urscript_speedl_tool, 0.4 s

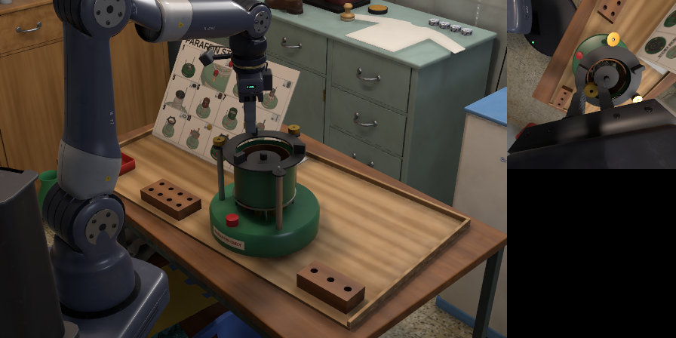R -19 653 1285, 0 100 1, -7 -1 100, 24. Base. Camera 946, -1 51 86, 100 2 0

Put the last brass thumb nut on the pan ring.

speedl(in_tool([-0.110, -0.137, 0.022, 0.01, 0.00, -0.49]), a=5)
rq_move(253)
set_base([0.000, 0.000, 0.000])
